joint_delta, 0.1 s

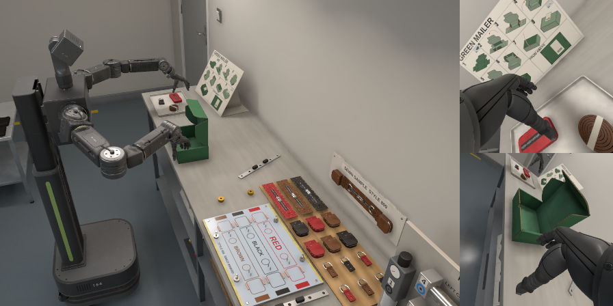R joints 72 69 -74 111 93 -55 -17, 488 -226 949, 0 0 -100, 57 82 0, 81, tips 13 -10 103, 18 89 104, 4 90 105, -11 90 102, -24 88 86. L joints 78 58 -80 53 85 -49 0, 642 502 924, 0 0 -100, -100 -8 0, 81, tips 12 8 104, 18 -86 105, 3 -86 105, -11 -86 102, -24 -85 87. Torso joints 701. Base. Camera 255 -1732 1947, 25 79 -55, 95 -30 1

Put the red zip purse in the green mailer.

R491532508492527501463500t500500500i500500500m499501500r500500500l500499500 L500500500501499500501500t500500500i500500500m500500500r500500500l500500500 B500512505
